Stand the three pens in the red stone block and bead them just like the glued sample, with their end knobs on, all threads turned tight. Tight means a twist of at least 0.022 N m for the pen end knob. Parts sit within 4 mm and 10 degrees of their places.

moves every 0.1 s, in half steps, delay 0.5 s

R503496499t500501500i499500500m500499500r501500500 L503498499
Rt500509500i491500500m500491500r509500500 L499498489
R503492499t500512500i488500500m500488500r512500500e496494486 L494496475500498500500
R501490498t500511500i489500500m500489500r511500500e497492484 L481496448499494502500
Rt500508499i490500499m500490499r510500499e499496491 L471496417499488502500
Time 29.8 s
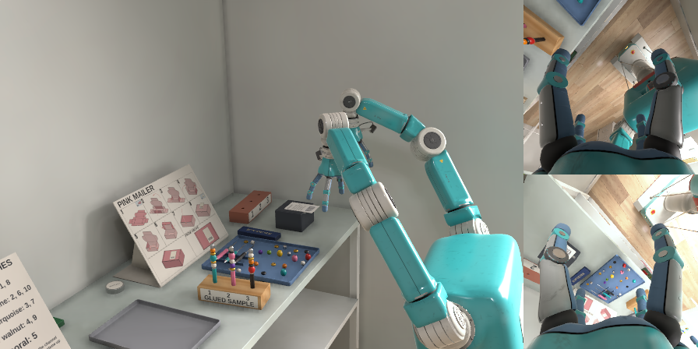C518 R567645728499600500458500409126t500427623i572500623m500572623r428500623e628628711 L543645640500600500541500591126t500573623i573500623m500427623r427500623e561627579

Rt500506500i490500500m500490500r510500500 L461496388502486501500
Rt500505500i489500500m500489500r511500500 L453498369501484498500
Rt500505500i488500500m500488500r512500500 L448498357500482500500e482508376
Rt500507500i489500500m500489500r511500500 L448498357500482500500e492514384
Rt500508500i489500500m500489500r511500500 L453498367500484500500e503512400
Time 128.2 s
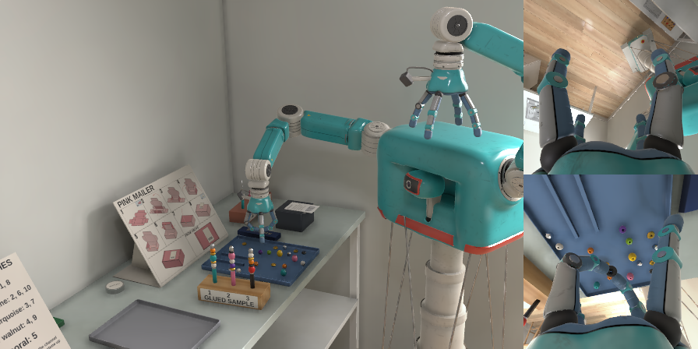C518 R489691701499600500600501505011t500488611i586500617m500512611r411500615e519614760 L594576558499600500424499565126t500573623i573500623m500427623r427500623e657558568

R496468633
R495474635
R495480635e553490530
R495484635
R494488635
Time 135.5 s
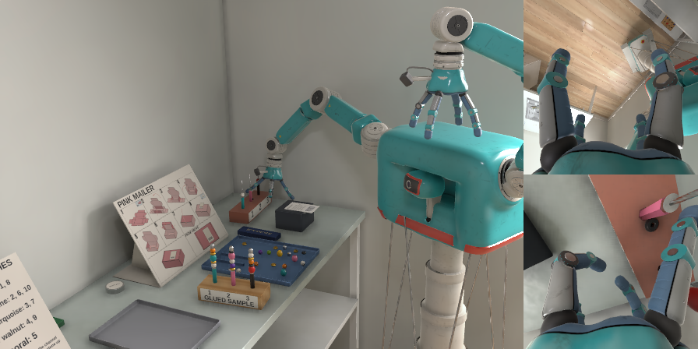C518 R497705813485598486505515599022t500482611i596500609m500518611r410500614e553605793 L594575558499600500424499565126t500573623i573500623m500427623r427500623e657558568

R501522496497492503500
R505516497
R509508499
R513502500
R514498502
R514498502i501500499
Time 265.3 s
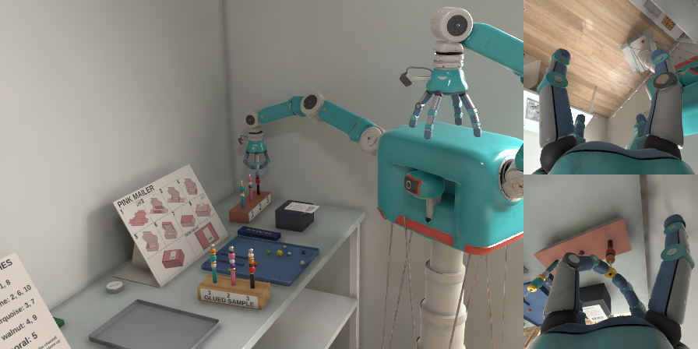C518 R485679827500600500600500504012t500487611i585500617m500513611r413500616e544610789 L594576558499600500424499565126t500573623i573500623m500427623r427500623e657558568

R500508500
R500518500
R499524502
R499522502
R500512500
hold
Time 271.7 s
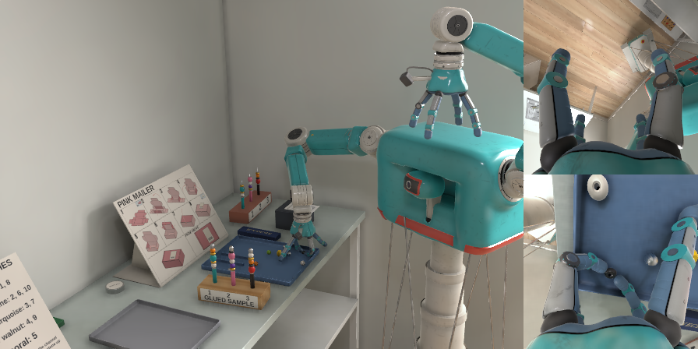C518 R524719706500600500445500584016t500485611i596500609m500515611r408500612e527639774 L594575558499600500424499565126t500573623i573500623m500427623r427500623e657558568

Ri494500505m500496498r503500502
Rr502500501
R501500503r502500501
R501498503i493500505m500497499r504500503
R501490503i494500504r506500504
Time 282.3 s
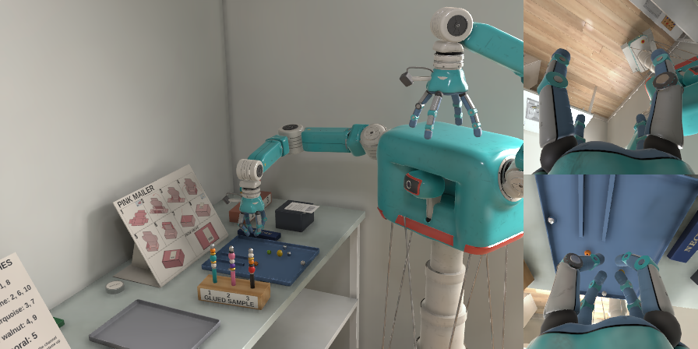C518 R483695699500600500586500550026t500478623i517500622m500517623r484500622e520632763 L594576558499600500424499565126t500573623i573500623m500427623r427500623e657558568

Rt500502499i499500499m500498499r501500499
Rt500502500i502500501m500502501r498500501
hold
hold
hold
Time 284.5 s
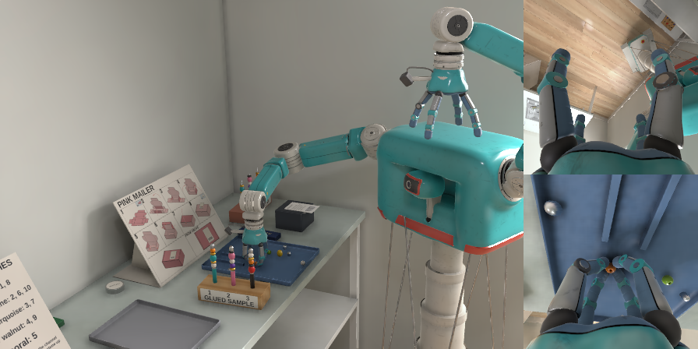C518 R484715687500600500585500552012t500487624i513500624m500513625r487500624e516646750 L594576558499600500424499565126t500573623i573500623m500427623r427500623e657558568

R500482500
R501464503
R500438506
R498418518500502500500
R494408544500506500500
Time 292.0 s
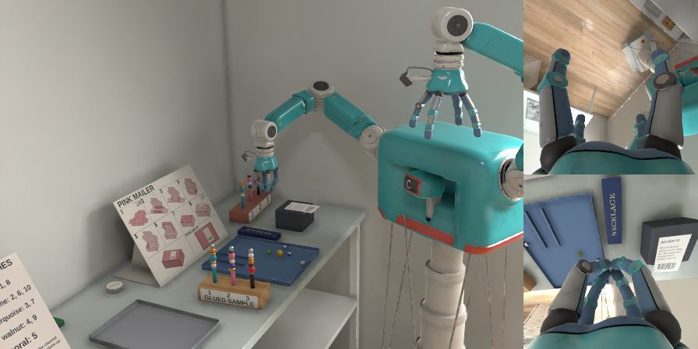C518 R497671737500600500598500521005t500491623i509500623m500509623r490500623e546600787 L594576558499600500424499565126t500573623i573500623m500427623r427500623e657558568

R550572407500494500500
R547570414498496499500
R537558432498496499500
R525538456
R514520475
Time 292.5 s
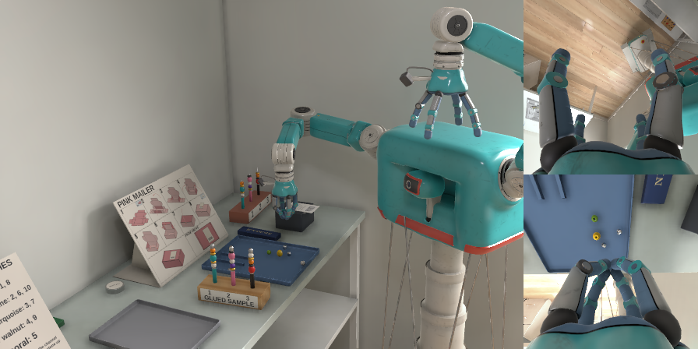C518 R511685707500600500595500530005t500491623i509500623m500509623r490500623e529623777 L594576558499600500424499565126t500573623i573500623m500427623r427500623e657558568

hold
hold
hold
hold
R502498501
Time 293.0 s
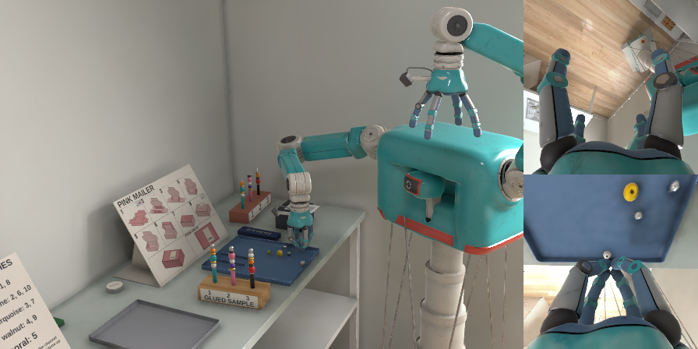C518 R522702686500600500594500534005t500491623i509500623m500509623r490500623e519643759 L594576558499600500424499565126t500573623i573500623m500427623r427500623e657558568

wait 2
R500512500
R500528500
R500536500
R500534500
R497522501
R492510504
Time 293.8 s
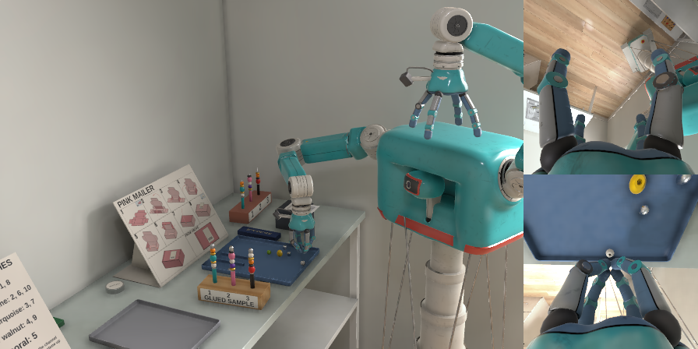C518 R522703685500600500594500534005t500491623i509500623m500509623r490500623e519644757 L594576558499600500424499565126t500573623i573500623m500427623r427500623e657558568

R490502505
R487500506
R487498508
R487498508
hold
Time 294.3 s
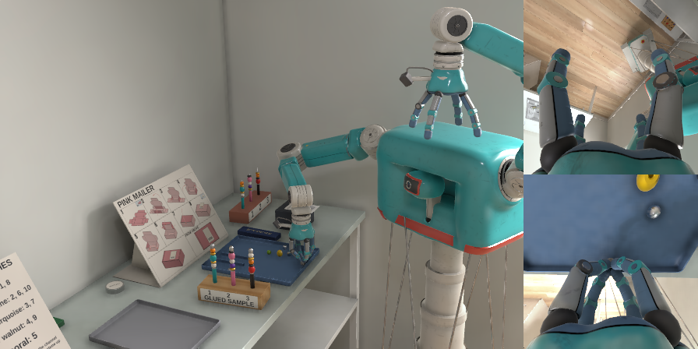C518 R522712685500600500594500534005t500491623i509500623m500509623r490500623e520649757 L594576558499600500424499565126t500573623i573500623m500427623r427500623e657558568

hold
Rr501500500
hold
Rt500496500i504500500m500504499r496500500
R500494500t500492500i507500500m500509499r491500500
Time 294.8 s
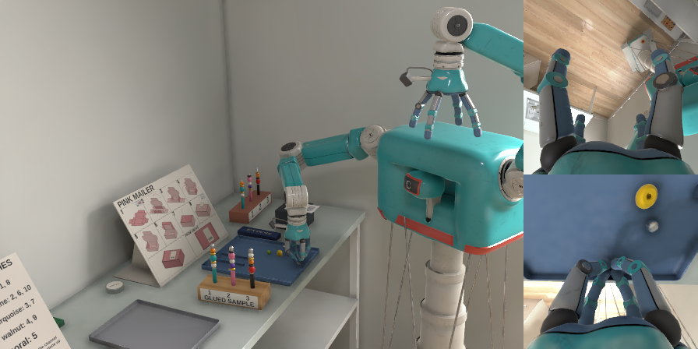C518 R518712687500600500594500534005t500491623i509500623m500509623r490500623e520648758 L594576558499600500424499565126t500573623i573500623m500427623r427500623e657558568

R500492500t500493500i507500500
R502492501m500505501r495500500
R502494501m500502501
hold
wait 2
R502506501
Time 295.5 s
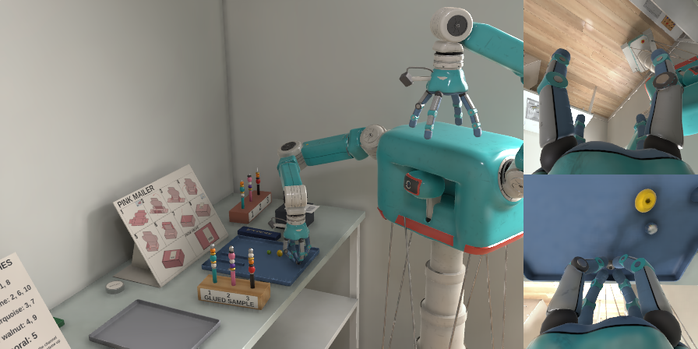C518 R518712687500600500594500534017t500485623i514500623m500515622r485500623e520648758 L594576558499600500424499565126t500573623i573500623m500427623r427500623e657558568

R503512499
R503514499
R502512501t500505500i495500500m500496500r504500500
Rm500495500r505500500
Rt500505500i494500500m500495500r505500500
R500498500t500506500i494500500m500494500r505500500
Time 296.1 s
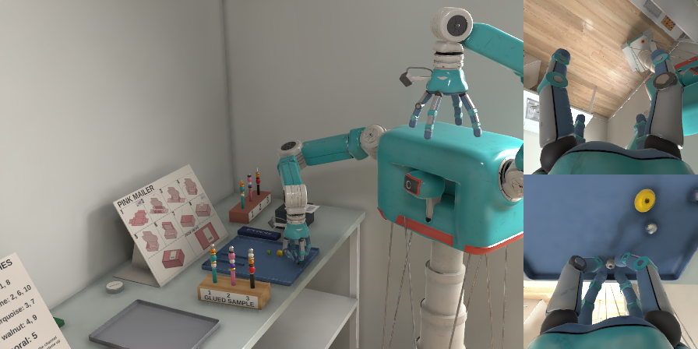C518 R518712687500600500594500534020t500483623i517500623m500517623r483500623e520648758 L594576558499600500424499565126t500573623i573500623m500427623r427500623e657558568

Rt500502499i497500499m500497499r502500499
Rt500505497i492500495m500492495r508500496
Rt500508494i486500491m500486491r513500492
Rt500511494i485500491m500484491r516500491
hold
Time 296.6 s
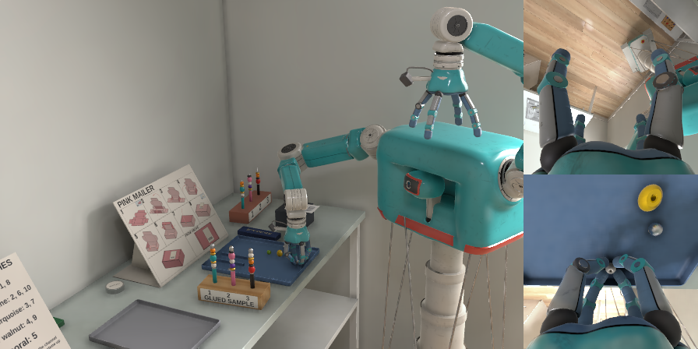C518 R518715686500600500594500534013t500487624i513500624m500514624r486500624e520649758 L594576558499600500424499565126t500573623i573500623m500427623r427500623e657558568

Rt500510495
hold
hold
R502482501
R501462503
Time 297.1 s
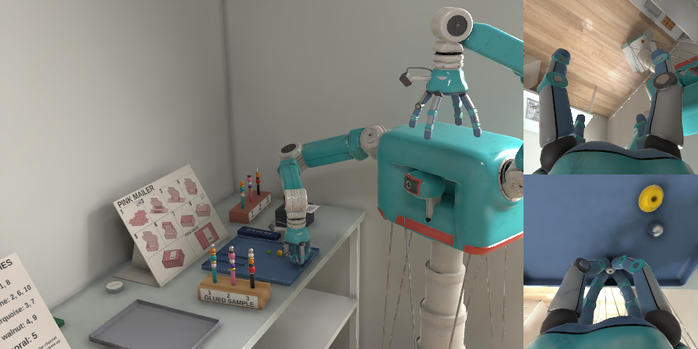C518 R518715686500600500594500534010t500489623i511500623m500512623r488500623e520649758 L594576558499600500424499565126t500573623i573500623m500427623r427500623e657558568

R499436510
R495418522500502500500
R486418554
R479424588500504500500
R476432610500506500500
R474436618500508500500
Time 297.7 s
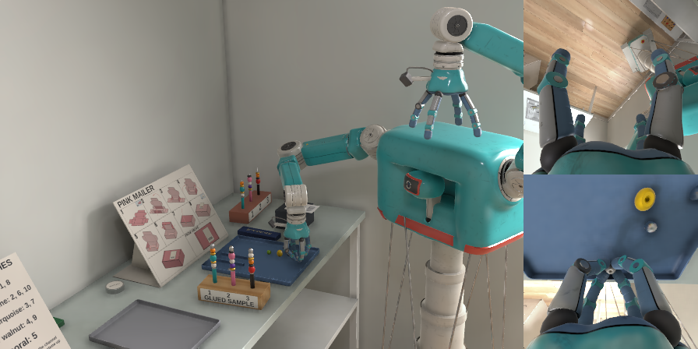C518 R518710687500600500594500534010t500489623i511500623m500512623r488500623e520648758 L594576558499600500424499565126t500573623i573500623m500427623r427500623e657558568

R471440619500508500500
R471442621500508500500
R470448623503510499500
R469452625503510499500e584398515
R469458627500508500500e576420506
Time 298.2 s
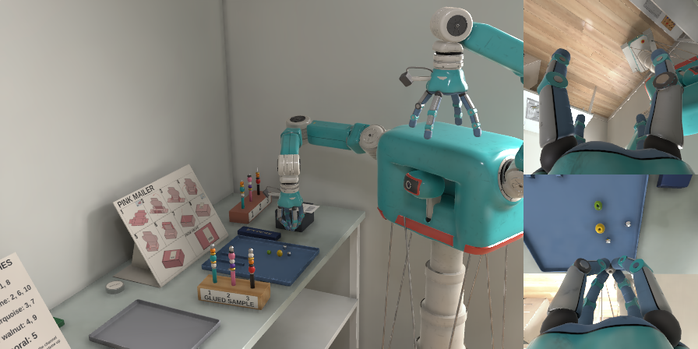C518 R513690707500600499595501530010t500489623i511500623m500512623r488500623e527627775 L594575558499600500424499565126t500573623i573500623m500427623r427500623e657558568

R468462629499508502500e565442502
R468470630502510501500
R470476631502510501500
R470482631500508500500
R470486631500508500500
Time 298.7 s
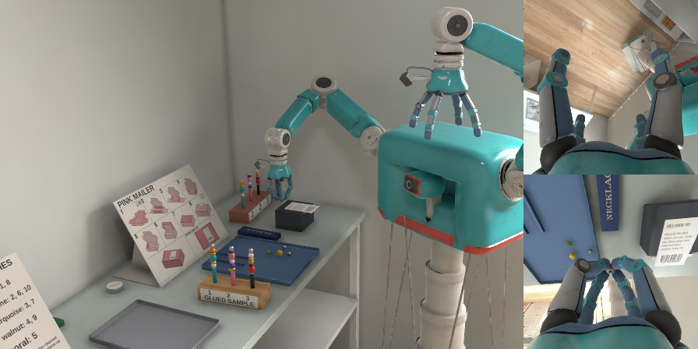C518 R506676740500600500597500522010t500489623i511500623m500512623r488500623e550596787 L594575558499600500424499565126t500573623i573500623m500427623r427500623e657558568

R470490631502508501500
R467494632502508501500
R467498632502508501500
R470498631502508501500
R470498623502506501500
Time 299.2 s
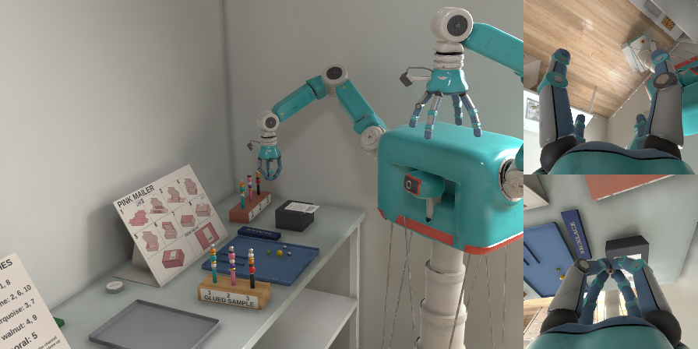C518 R497669775500600499599500514010t500489623i511500623m500512623r488500623e562586787 L594576558499600500424499565126t500573623i573500623m500427623r427500623e657558568

R472496611
R481496584502502501500
R488496555
R495496528
hold
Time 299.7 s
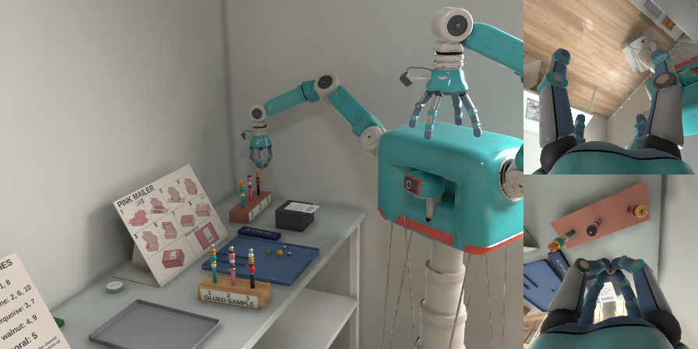C518 R489669811500600500600500506010t500489623i511500623m500512623r488500623e556593789 L594575558499600500424499565126t500573623i573500623m500427623r427500623e657558568

hold
hold
hold
Rm499486492
hold
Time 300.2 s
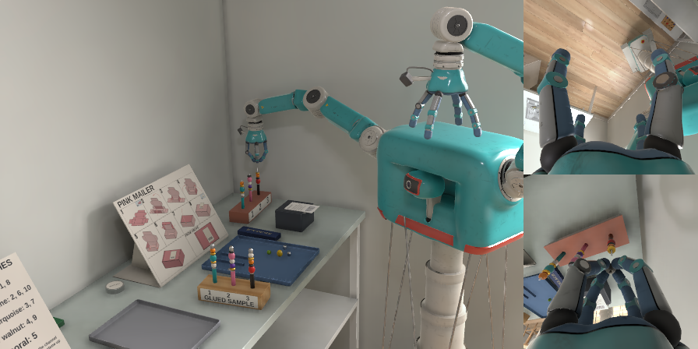C518 R485669827500600500600500505010t500489623i511500623m500512623r488500623e546605789 L594575558499600500424499565126t500573623i573500623m500427623r427500623e657558568

hold
R499512502
R499524504m499486492
R499526504m499486492
R499522504m499486492
R501516503m499486492
R502512501m499486492
R500508500m499486492
R500502500m499486492
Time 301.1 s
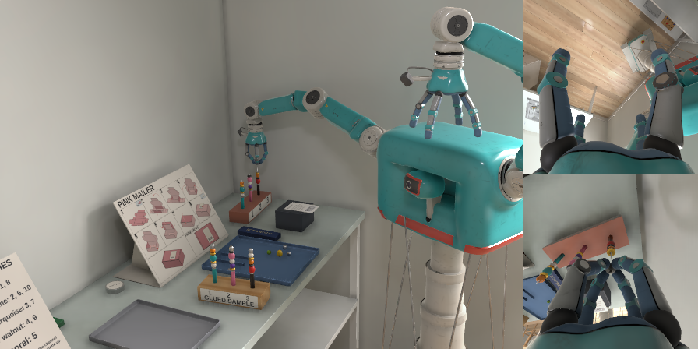C518 R485671827500600500600500505010t500489623i511500623m500512623r488500623e546606789 L594576558499600500424499565126t500573623i573500623m500427623r427500623e657558568

Rm499486492
Rm499486492
Rm498486492
R500504500m498486492
R500510500m498486492
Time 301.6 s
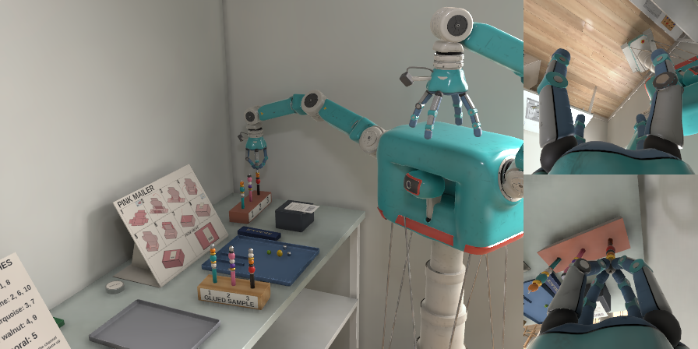C518 R485676827500600500600500505010t500489623i511500623m500512623r488500623e545608789 L594575558499600500424499565126t500573623i573500623m500427623r427500623e657558568

R500514500m498486492
R500512500m498486492
R500506500m498486492
Rm498486492
Rm498486492
Rm498486492
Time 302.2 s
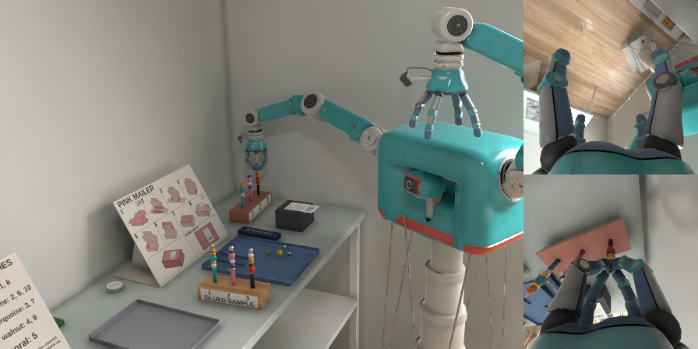C518 R485678827500600500600500505010t500489623i511500623m500512623r488500623e544609789 L594576558499600500424499565126t500573623i573500623m500427623r427500623e657558568

Rt500508496i490500495m499489495r512500494
Rt500503498i496500498m500496498r504500498
Rt500499500i501500500m500501500r499500500
Rt500498500i502500500m500502500r498500500
Rt500497500i503500500m500503500r497500500
Rt500496500i504500500m500504500r496500500
hold
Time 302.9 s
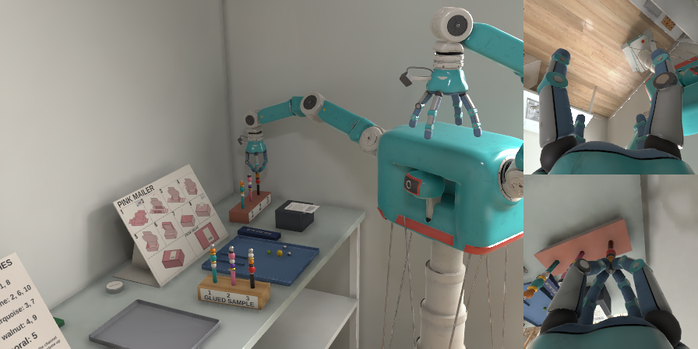C518 R485679827500600500600500505010t500489623i511500623m500513623r488500623e544610789 L594575558499600500424499565126t500573623i573500623m500427623r427500623e657558568

Rt500497500i503500500m500501500r498500500
hold
Rm500500499
Ri501500500m500501500
R500492500m500501500
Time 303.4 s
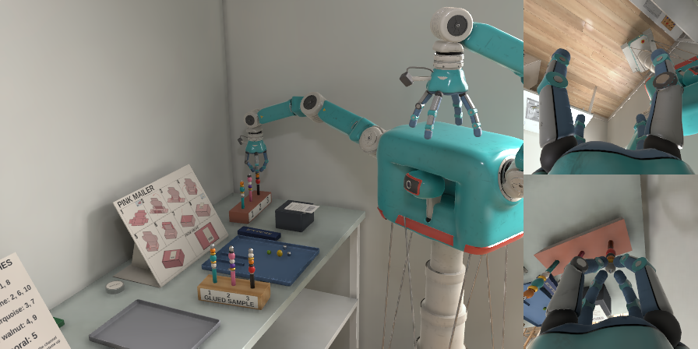C518 R485679827500600500600500505019t500485623i515500623m500517623r484500623e544610789 L594576558499600500424499565126t500573623i573500623m500427623r427500623e657558568

R500484500
R501462498
R502444494i499500500r501500500
R507450473498496499500t500504499i494500498m500495498r506500498
R513468447498490499500t500502500i498500500m500498500r502500500
R519484418500486500500t500504499i495500498m500495498r505500498
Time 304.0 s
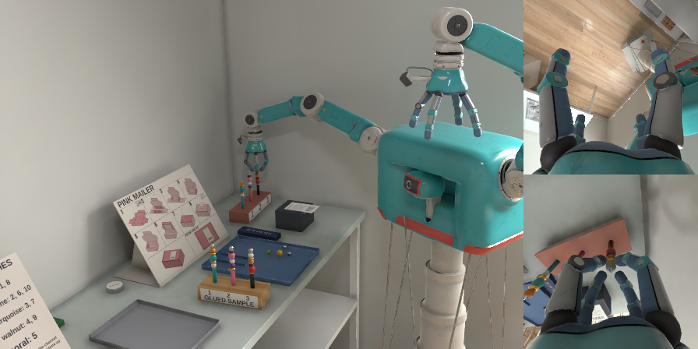C518 R485679827500600500600500505022t500483623i518500623m500518623r482500623e544610789 L594575558499600500424499565126t500573623i573500623m500427623r427500623e657558568

R526492395500482500500t500499501i501500501m500500501r499500501e551446506
R529498381500476500500
R529500375498474499500
R529502373498472499500
R530504371498470499500
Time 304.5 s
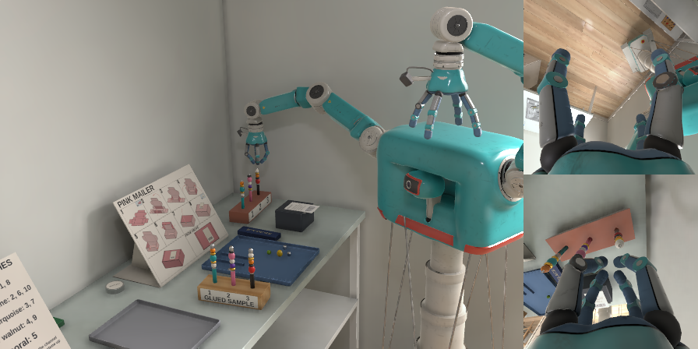C518 R486669819500600500600500510017t500485623i515500623m500515622r485500623e549601789 L594575558499600500424499565126t500573623i573500623m500427623r427500623e657558568

R532508371498470499500
R531514373498470499500
R528524377498470499500
R528532377499470497500
R529538379499472497500
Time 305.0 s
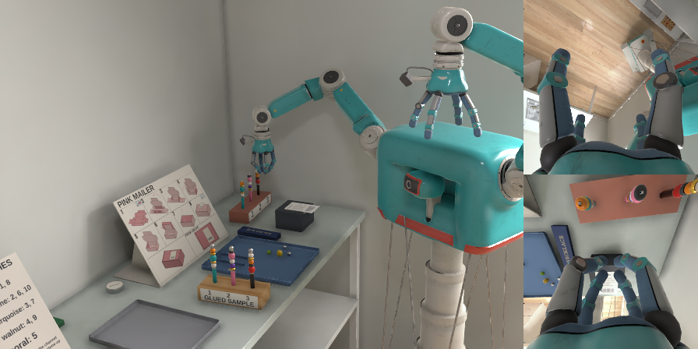C518 R493669786499600500595501532018t500484624i515500623m500515623r485500623e560589789 L594576558499600500424499565126t500573623i573500623m500427623r427500623e657558568

R528544383500472500500
R527552387500474500500
R526558389498476499500
R525564392498478499500
R524568394497482501500e425600460
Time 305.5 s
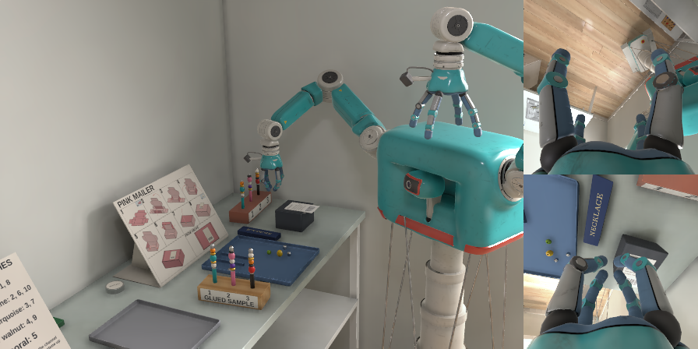C518 R501675752500600500582500557018t500484624i515500623m500516623r485500623e557590788 L594576558499600500424499565126t500573623i573500623m500427623r427500623e657558568

R524566403499486502500
R521560412500490500500
R516546438500494500500
R511528461
R506512483
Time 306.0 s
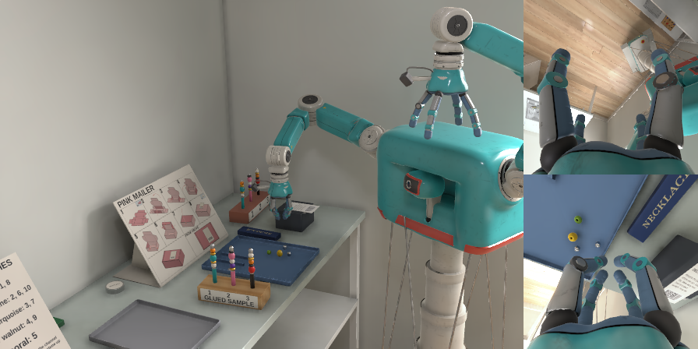C518 R507691722500600500567500574018t500484624i515500623m500516623r485500623e539611785 L594576558499600500424499565126t500573623i573500623m500427623r427500623e657558568

hold
hold
hold
R502498501
hold
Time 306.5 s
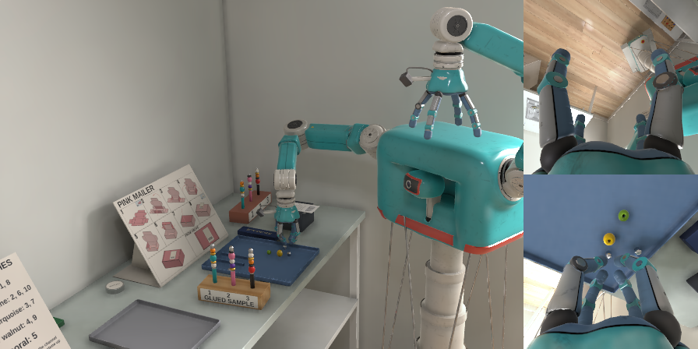C518 R511704704500600500562500578018t500484624i515500623m500515623r485500623e526631773 L594576558499600500424499565126t500573623i573500623m500427623r427500623e657558568

hold
R502510501
R504524501
R504538501
R502544501
R502534501
R502520501500498500500t500505500i495500500m500496500r504500500
R502508501t500506500m500495500r505500500
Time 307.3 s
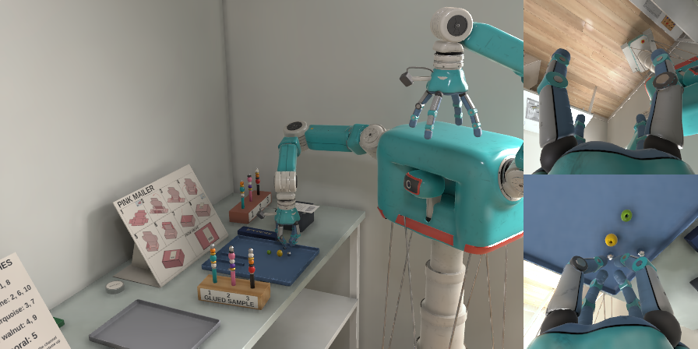C518 R511706704500600500562500578018t500484624i515500623m500515623r485500623e525633772 L594576558499600500424499565126t500573623i573500623m500427623r427500623e657558568

Rt500506500i494500500m500495500r505500500
Rt500506500i494500500m500495500r506500500
Rt500503498i496500498m500496498r504500498
Rt500506496i491500495m500491495r509500495
Rt500507495i489500493m500488493r511500493
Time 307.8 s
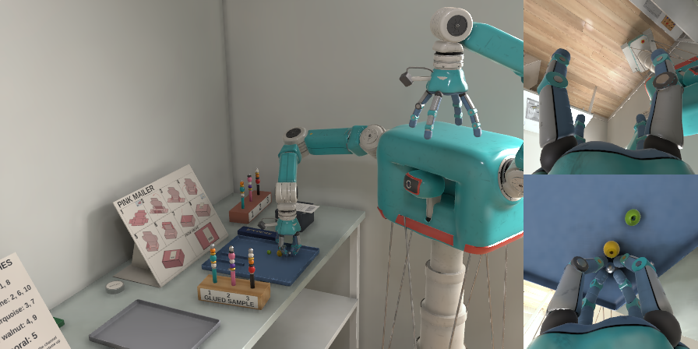C518 R511715704500600500562500579015t500486624i514500624m500514623r486500623e525638771 L594576558499600500424499565126t500573623i573500623m500427623r427500623e657558568

Rm500490494
hold
Ri490500495
R500498500
hold
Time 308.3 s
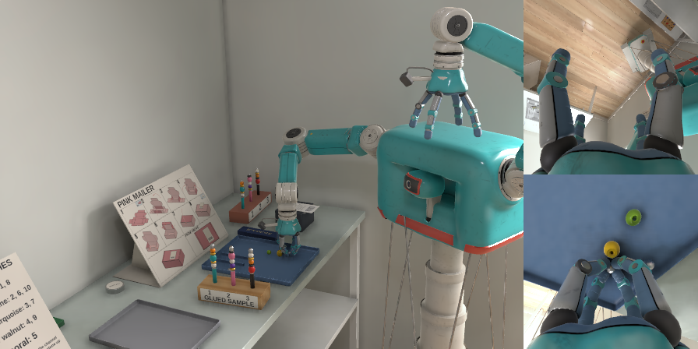C518 R511715704500600500562500579009t500490623i511500623m500511623r489500624e525638771 L594576558499600500424499565126t500573623i573500623m500427623r427500623e657558568

hold
hold
hold
hold
hold
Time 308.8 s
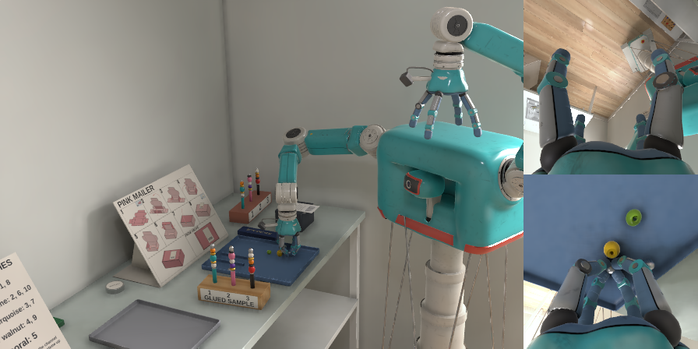C518 R511715704500600500562500579008t500490623i510500623m500511623r489500623e525638771 L594576558499600500424499565126t500573623i573500623m500427623r427500623e657558568

hold
hold
R502482501
R501462503
R497436508500498500500
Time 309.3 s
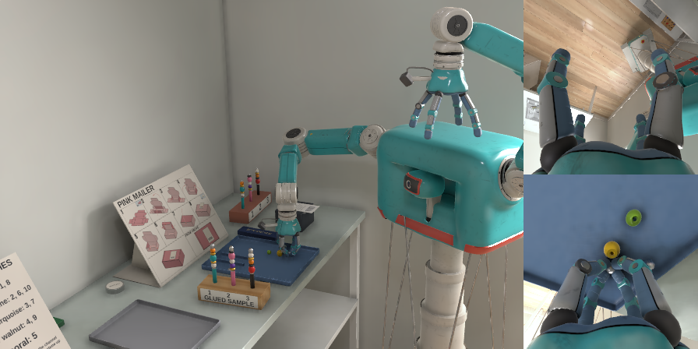C518 R511715703500600500562500579008t500490623i510500623m500511623r489500623e525638771 L594576558499600500424499565126t500573623i573500623m500427623r427500623e657558568

R495418522500494500500
R489412553500486500500
R483418585500476500500
R478424604498468499500
R476428612498464499500
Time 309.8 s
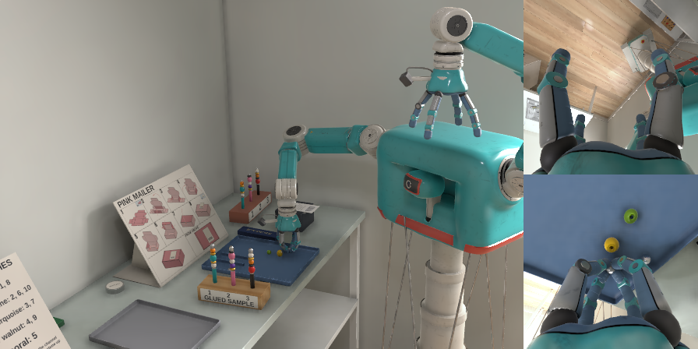C518 R511710704500600500561500579008t500490623i510500623m500511623r489500623e525636771 L594576558499600500424499565126t500573623i573500623m500427623r427500623e657558568

R475434616500458500500
R474438618500452500500
R473444620500450500500e570432510
R472452623500448500500
R471460625500446500500
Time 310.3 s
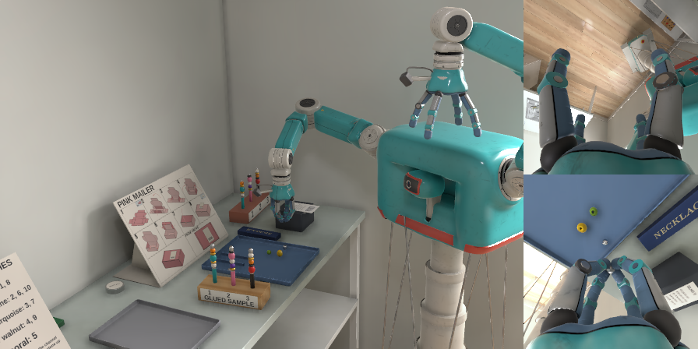C518 R507688723500600499544501590008t500490623i510500623m500511623r489500623e536614783 L594575558499600500424499565126t500573623i573500623m500427623r427500623e657558568

R473466628502446501500
R472476630502446501500
R471482632500444500500
R471488632500444500500
R471494632500444500500
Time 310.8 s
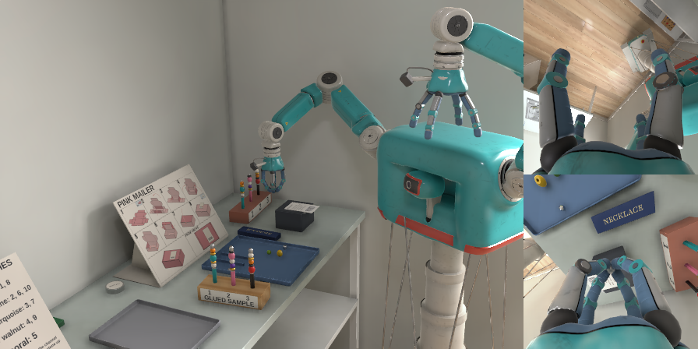C518 R500674756500600499502501600008t500490623i510500623m500511623r489500623e556592788 L594576558499600500424499565126t500573623i573500623m500427623r427500623e657558568

R471498632502448501500
R470496629502456501500
R474496618502466501500
R477498608502476501500
R483498583502484501500
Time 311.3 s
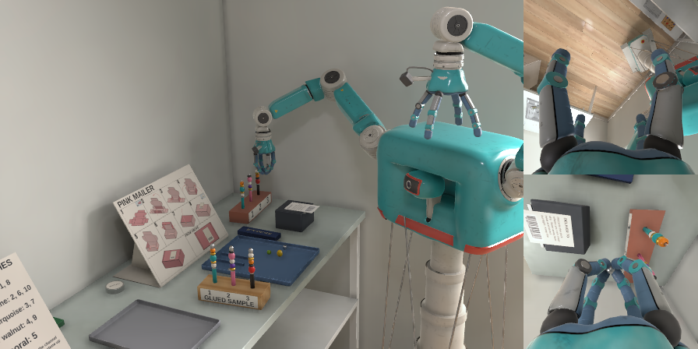C518 R493669791500600499454501589008t500490623i510500623m500511623r489500623e561590789 L594575558499600500424499565126t500573623i573500623m500427623r427500623e657558568

R488496555502490501500
R494494530502494501500
hold
hold
R500498500
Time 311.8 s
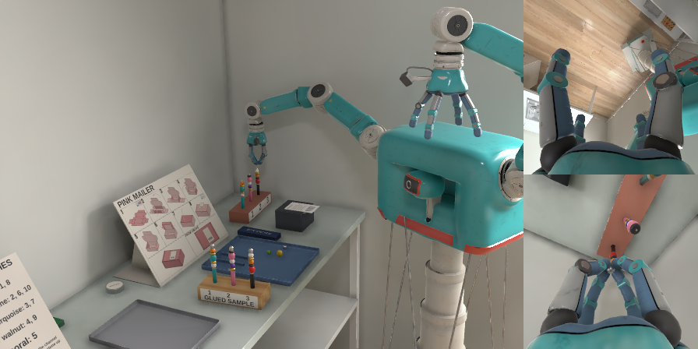C518 R486669822500600500428501569008t500490623i510500623m500511623r489500623e550601790 L594575558499600500424499565126t500573623i573500623m500427623r427500623e657558568

hold
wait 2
R500512500
R500526500
R500528500
R501522498500504500500
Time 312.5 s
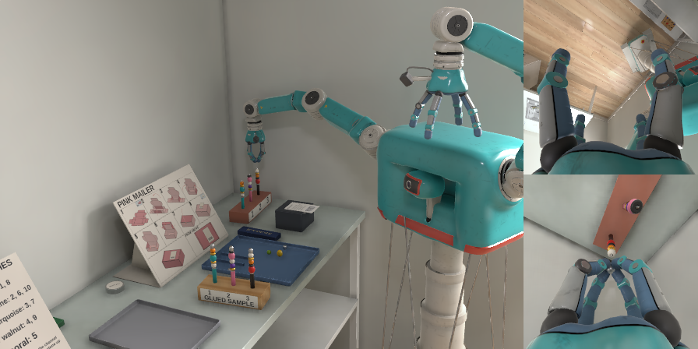C518 R485669827500600500425500566008t500490623i510500623m500511623r489500623e545607788 L594575558499600500424499565126t500573623i573500623m500427623r427500623e657558568

R501516498500524500500
R500512500500540500500
R499506502500530500500
R502500501500512500500i489501494m500491496
hold
